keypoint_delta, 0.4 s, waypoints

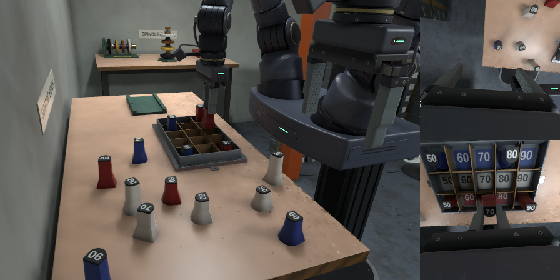R 11 266 812, 0 100 1, -40 -1 92, 23. L 178 135 387, 0 100 0, -35 0 94, 110. Base. Camera 364, 2 41 91, 100 -5 0

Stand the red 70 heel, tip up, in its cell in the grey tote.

R510503494491499520512500478 L500500500
